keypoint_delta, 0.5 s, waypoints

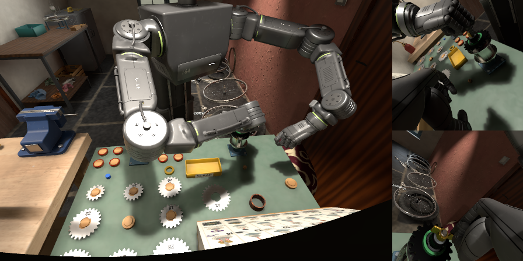R 198 451 544, 5 96 27, 49 -26 83, 0, tips 18 37 68, 14 42 105, 5 36 62, -8 34 55, -19 33 50. L 323 474 451, 0 100 0, 99 0 12, 19, tips 14 -18 91, 14 -61 92, 5 -36 62, -9 -33 55, -18 -33 50. Base. Camera 1404, 0 66 75, 100 0 0

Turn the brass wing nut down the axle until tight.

R471501488500500499500500499t500500500i500499500m500500500r500500500l500500500 L500500499496501500505501501t500500500i500500500m500500500r500500500l500500499 B500500500
